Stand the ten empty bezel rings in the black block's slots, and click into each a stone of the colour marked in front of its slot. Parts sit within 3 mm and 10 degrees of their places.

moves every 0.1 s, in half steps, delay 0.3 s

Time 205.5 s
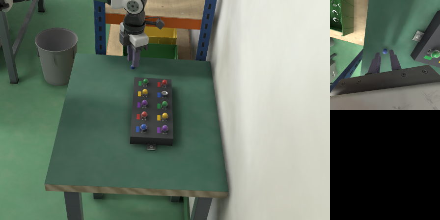C544 R494719535500600500549500413025e404657543

R500514500
R500510500
hold
R500502500
hold
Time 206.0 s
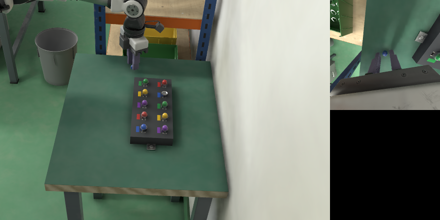C544 R494723535500600500549500413025e404659544

hold
R500500500500500500474
hold
hold
hold
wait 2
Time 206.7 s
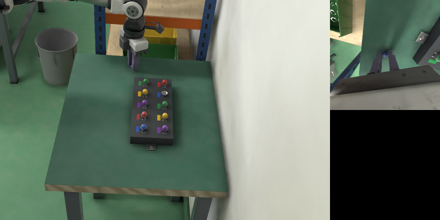C544 R494723535500600500549500413013e404660544

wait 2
R500496500
R500488500
R501474498
R506462492
R515452477
R525452460
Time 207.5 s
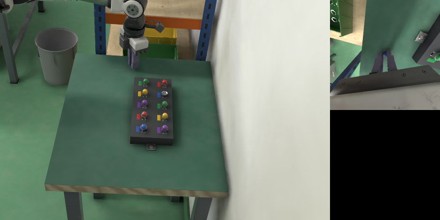C544 R494720535500600500549500413012e404658543

R538466438
R551480420
R562490405
R564496398
R561500401
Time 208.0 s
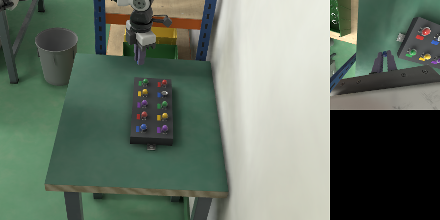C544 R500711524500600500549500413012e410654540

R555502411
R544502431
R532502450
R518504473
R509508487
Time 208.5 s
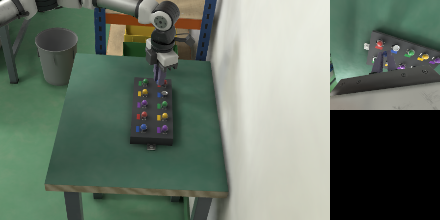C544 R517710497500600500549500413012e431653525

R503508495
hold
hold
hold
hold
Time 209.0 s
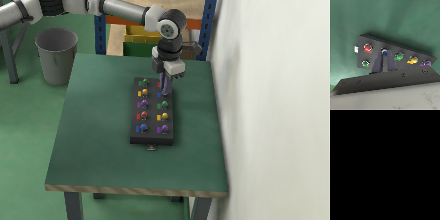C544 R519711493500600500549500413012e434654522

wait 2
R501504502
R501506502
R500510500
R500510500
R500510500
R500510500
R500512500
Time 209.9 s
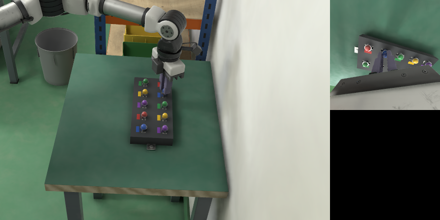C544 R519713494500600500549500413012e434655523

R500512500
R500512500
hold
R500506500
R500502500
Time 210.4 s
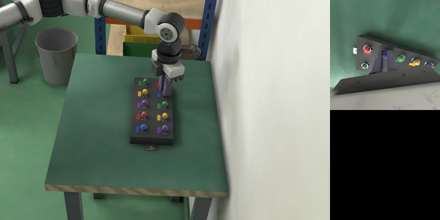C544 R519714494500600500549500413012e434656523

hold
R500500500
hold
hold
R500500500500500500513
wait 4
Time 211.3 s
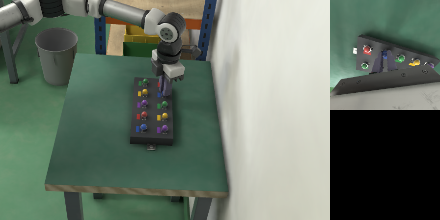C544 R519714494500600500549500413012e434656523

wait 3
R500498500500500500515
R500494500
R500484500
R498472499
R492456494
R487446489
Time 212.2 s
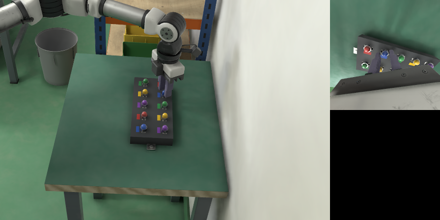C544 R519714494500600500549500413025e434655523

R476440481
R468438473
R460440467
R458442466
R463452470
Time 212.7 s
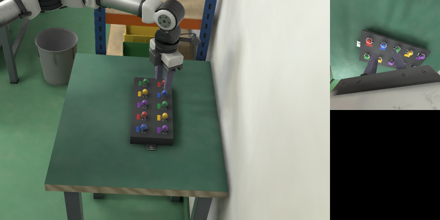C544 R515700491500600500548500413040e431647524

R471464477
R482480486
R492490492
hold
hold
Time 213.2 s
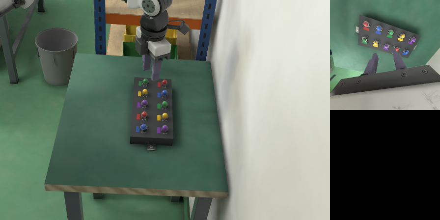C544 R506687483500600500548500413040e427641525

hold
hold
hold
hold
hold
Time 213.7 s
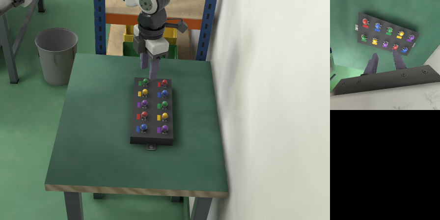C544 R505687483500600500549500413040e427640525

hold
hold
hold
hold
hold
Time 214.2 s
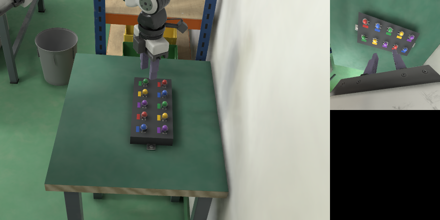C544 R505687483500600500549500413040e427640525

done
